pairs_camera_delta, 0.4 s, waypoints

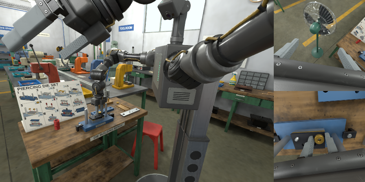R -284 161 987, -7 95 30, 56 -21 80, 32. L -168 -79 243, -83 53 13, 7 -14 99, 110. Base. Camera 536, 6 -95 -29

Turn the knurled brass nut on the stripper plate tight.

R: position x=-1 y=-1 z=-1 rotation rx=+3.1 ry=-48.6 rz=-15.0 | L: position x=+0 y=+0 z=+0 | base forward=+0 left=+0 turn_left=+0.0
